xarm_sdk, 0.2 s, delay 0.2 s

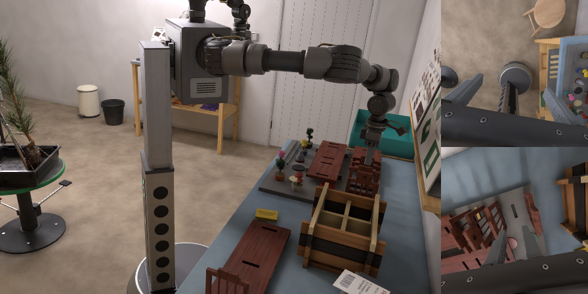R 581 -447 191, 0 0 -100, -71 -71 0, 28. L 358 363 423, 0 0 -100, 50 -87 0, 110. Base. Camera -289 -1406 732, 28 87 -40, 96 -29 4
right.set_servo_cartesian([580.8, -447.3, 191.2, -179.8, -0.1, -45.0])
right.set_gripper_position(220)
left.set_servo_cartesian([357.9, 362.5, 423.0, 179.8, 0.1, 29.9])
left.set_gripper_position(850)
base.move(0.0, 0.0, 0.0)

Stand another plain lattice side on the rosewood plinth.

right.set_servo_cartesian([579.1, -449.7, 190.6, -179.7, 0.0, -45.0])
left.set_servo_cartesian([358.9, 361.0, 423.2, 179.9, 0.0, 29.9])
base.move(-0.1, 0.0, 3.6)
